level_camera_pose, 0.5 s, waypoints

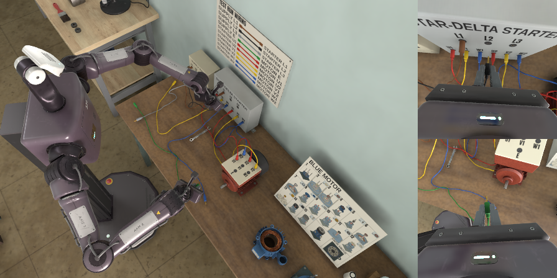R -59 1315 491, 29 82 49, 86 0 -51, 11. L 60 1361 960, 43 85 31, 59 0 -81, 11. Base. Camera 1520, 0 87 49, 100 0 0
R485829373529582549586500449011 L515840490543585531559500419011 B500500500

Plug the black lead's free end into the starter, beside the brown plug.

R485829373529582549586500449000 L520840495542585531560500420000
